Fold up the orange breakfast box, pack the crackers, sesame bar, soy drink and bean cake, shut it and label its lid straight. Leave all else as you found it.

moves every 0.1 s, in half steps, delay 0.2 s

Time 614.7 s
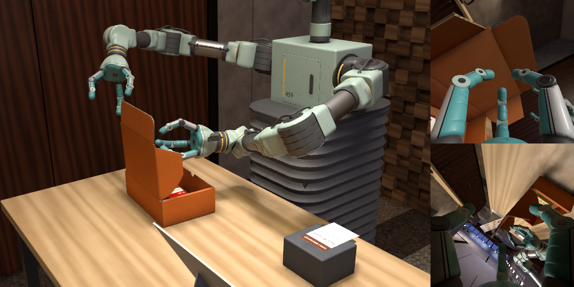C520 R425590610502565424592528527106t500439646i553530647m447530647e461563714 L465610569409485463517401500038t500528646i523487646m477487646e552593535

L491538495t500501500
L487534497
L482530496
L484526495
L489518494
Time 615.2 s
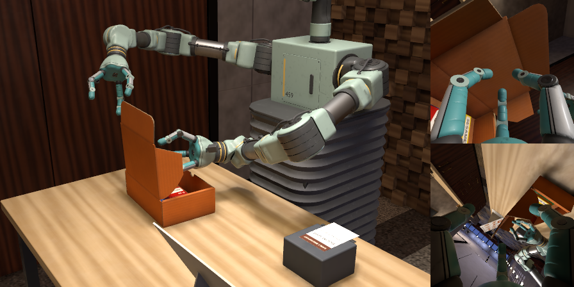C520 R425590610502565424592528527106t500439646i553530647m447530647e461563714 L463617569408486464516401499041t500529647i524486647m475486647e552596536

hold
L500502497
hold
hold
hold
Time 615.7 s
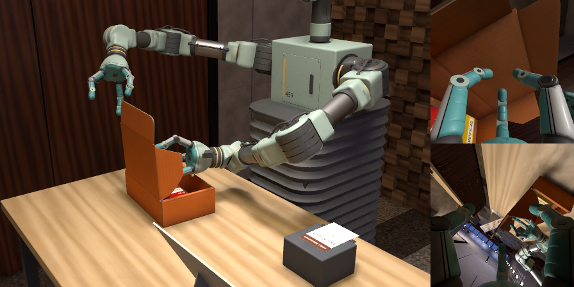C520 R425590610502565424592528527106t500439646i553530647m447530647e461563714 L461621568408486464516401499041t500529647i524486647m475486647e552598538

L496458502510494480500e488448496
L493418505520490462500e485406490
L498382509526488447500e486368486
Re499494494 L507372513530490440500
L517368514531492435500
L521366512532494434500
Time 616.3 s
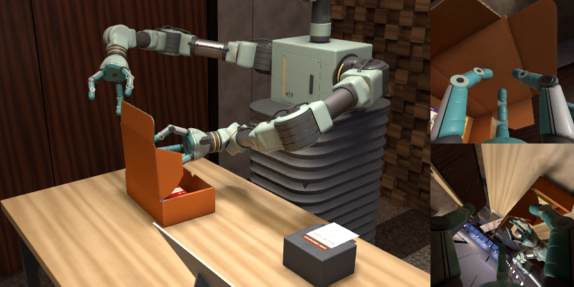C520 R425590610502565424592528527106t500439646i553530647m447530647e461563714 L459612568409502459501400491041t500529647i524486647m475486647e550587536

L519370505534494430500
L510376497533494432500
L491410488527496450500
L474452482
L459490475508500486500
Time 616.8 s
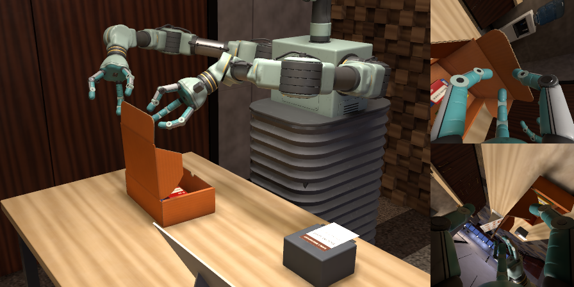C520 R425590610502565424592528527106t500439646i553530647m447530647e461562714 L462589568423549459461413471041t500529647i524486647m475486647e551555537

L454508468
L464510474
L481508485
L494512495
L501520498
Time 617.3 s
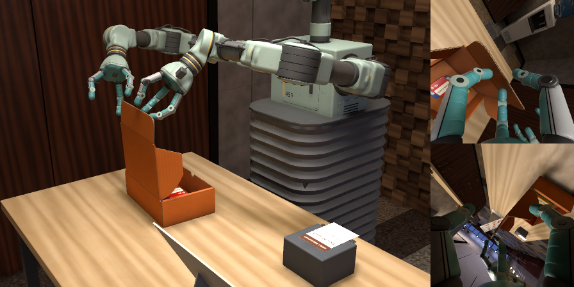C520 R424590610502566424592528527106t500439646i553530647m447530647e461562714 L454585564431562463449422464041t500529647i524486647m475486647e549552540

L501530498
L500534497502500501500
L500536497
L501536498
L503526500
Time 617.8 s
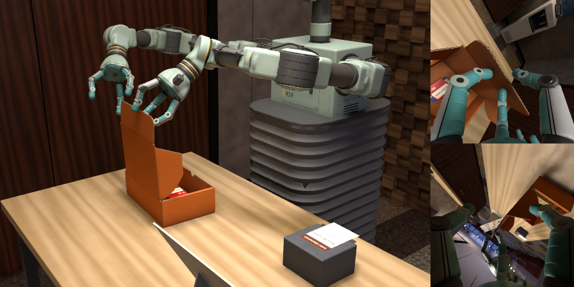C520 R425590610502565424592528527106t500439646i553530647m447530647e461562714 L453588563430561463450421464041t500529647i524486647m475486647e549555540

hold
hold
hold
hold
L507502501492500514500t500499500
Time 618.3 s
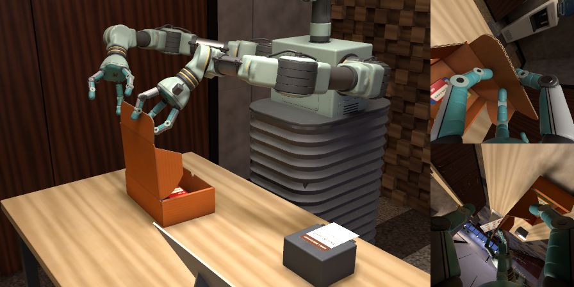C520 R425590610502565424592528527106t500439646i553530647m447530647e461562714 L453594563430561463450421464041t500529647i524486647m475486647e548558539

L512504504485500529500
L515508507479502540500i501500500
L515508510477502545500
L515510510476502547500
L515510510476502550500
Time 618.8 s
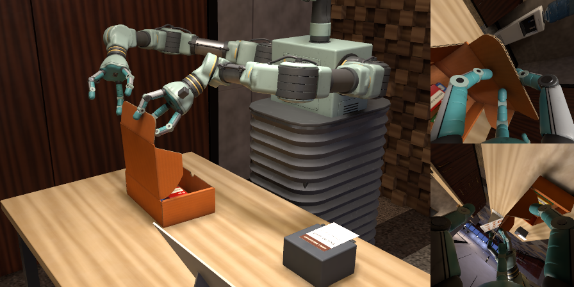C520 R425590610502565424592528527106t500439646i553530647m447530647e461562714 L454595563423548459461413470042t500530647i524485646m475486647e549561538

L515510510476502550500t500497499i501501500
L515512510476502550500
L515514510476500550500t500496499i501502501
L515516510476500550500t500495499i501503501m499501500
L519518512478500544500m499502500
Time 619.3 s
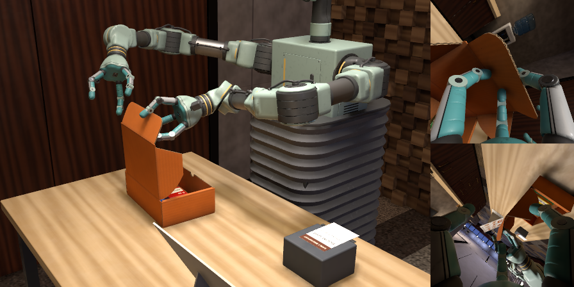C520 R425590610502565424592528527106t500439646i553530647m447530647e461562714 L456596565412515455490402486044t500532647i525484646m476485647e549574536

L521522512480500538500t500494498
L523526513483502535500t500493498i500503500
L523528513485502532500
L518524509t500493498
L511516506493500512500i499500500
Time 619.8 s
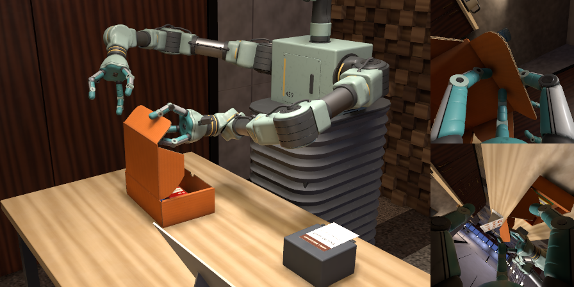C520 R425590610502565424592528527106t500439646i553530647m447530647e461562714 L459598567412488454515401498043t500531647i526486647m475486647e549589537

L506508502i499499500m500499500
hold
Lt500495499i500499500
hold
hold
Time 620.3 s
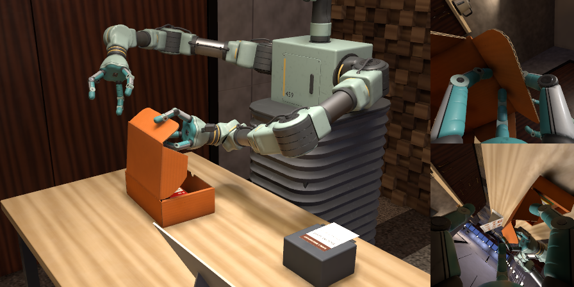C520 R425590610502565424592528527106t500439646i553530647m447530647e461562714 L461601568413477456524403503040t500527646i525486647m475485647e549594539

L502504497496498512500t500497500
L504508495489498524500
L505512497484498533500t500498500m500501500
L507516498482498532500
L510518500
L513522503t500498500
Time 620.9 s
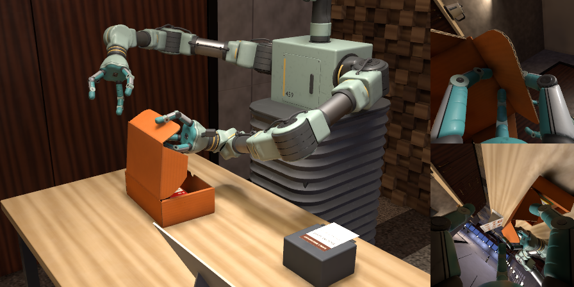C520 R425590611502565424592528527106t500439646i553530647m447530647e461562714 L461601568417465456535407508041t500528647i525486647m475484647e549598540

L515524504499500502500
L516528505502500497500
L515528504505500491500t500498499e504512501
L513530503508500486500e504506498
L510530500512500479500e504498495
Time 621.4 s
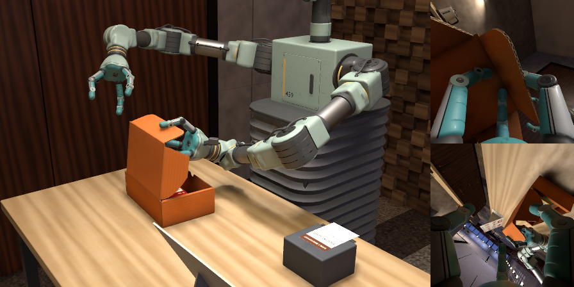C520 R425590610502565424592528527106t500439646i553530647m447530647e461562714 L463605570419459457540409511041t500528647i525486647m475486647e550603542

L510528500515500474500
L506522499513500477500
hold
Lt500492498
Lt500491498
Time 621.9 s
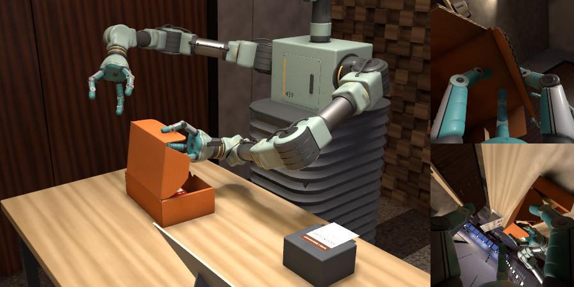C520 R425590611502565424592528527106t500439646i553530647m447530647e461562714 L464610570415473455528404505045t500533648i525486647m475486647e551604541

Lt500490497
Lt500489497
Lt500488497
Lt500488497
hold
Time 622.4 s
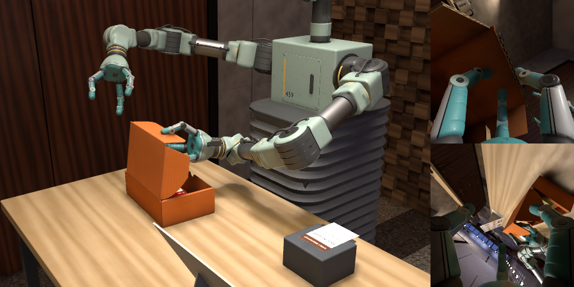C520 R425590610502565424592528527106t500439646i553530647m447530647e461562714 L464611570414475455526404504044t500532647i525486647m475486647e551603541

Lt500490496
Lt500490496
hold
hold
hold
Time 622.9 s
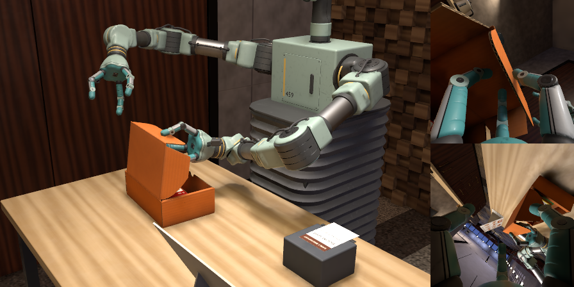C520 R425590610502565424592528527106t500439646i553530647m447530647e461562714 L464611570414475455526404504041t500528646i525486647m475486647e551603541

L502510497502498494500
L504518498505498491500
L501524496506498489500t500492498
L499526494506500489500
L495526491506500489500t500493498
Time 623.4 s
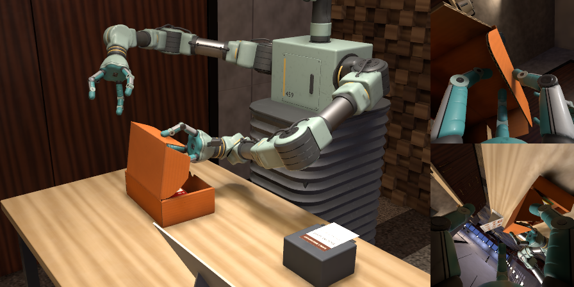C520 R425590610502565424592528527106t500439646i553530647m447530647e461562714 L465612570414477454524403503041t500528646i525486647m475486647e551604541

L493526489505500491500
L493520489
Lt500491497
hold
hold
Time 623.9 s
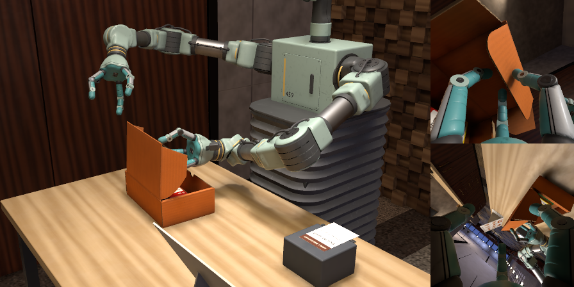C520 R425590610502565424592528527106t500439646i553530647m447530647e461562714 L463616569413483454519402501041t500528647i525486647m475486647e551604540

hold
L495506496t500494498
L492510494
L488512493
L486512492
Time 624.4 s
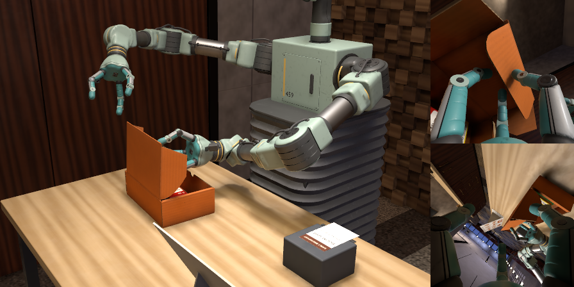C520 R425590610502565424592528527106t500439646i553530647m447530647e461562714 L463616569413483454519402500041t500527646i525486647m475486647e551604541

L489508494501498498500t500495498
hold
Lt500496499
L501502498501500498500
L501502498t500497499
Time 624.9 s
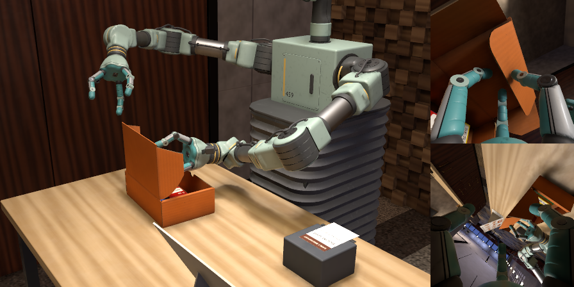C520 R425590610502565424592528527106t500439646i553530647m447530647e461562714 L461618568413483453519402500040t500527646i525486647m475486647e550604541

Lt500497499
L503498500
L512486507t500497499
L523470513501502498500e502486491
L528456517e503478487
L526444515
L518438509501502498500t500498500
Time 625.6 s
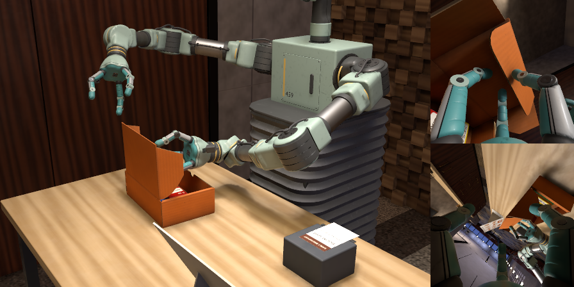C520 R425590610502565424592528527106t500439646i553530647m447530647e461562714 L462617568413484453518402500041t500528646i525486647m475486647e551604541

L513434506502500494500t500499500
L519436505506500487500
L534440512510500480500t500504500i503498500m497498500
L558452517512502484500t500514501i510494500m490494500
L574462520516504492500t500522501i517490500m483490500e524512483
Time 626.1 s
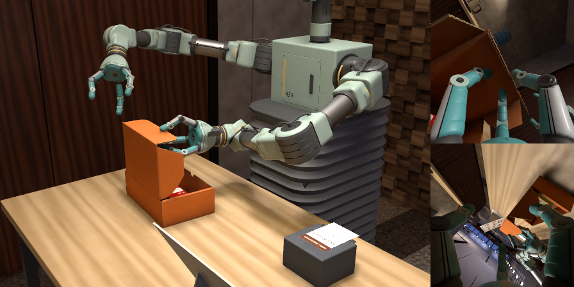C520 R425590610502565424592528527106t500439646i553530647m447530647e461562714 L465606570412488454515401498040t500526646i525486647m475486647e551598538

L562474508533512503500t500527500i522487500m478487500e536504470
L541478494555520511500t500522500i520488500m481489500
L520478480571524513500
L511478476581526513500i506496499
L508474473585524511500
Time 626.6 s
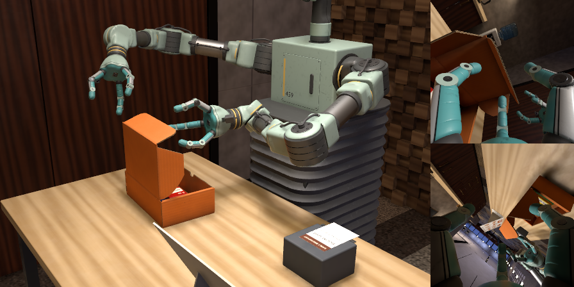C520 R425590610502565424592528527106t500439646i553530647m447530647e461562714 L475600573409500458509402481092t500555647i547473647m454473647e557598534

L507472472588522508500
L506470469589520504500e573466453
L506470469588518501500
L505468468591516498500
L506468467591512495500
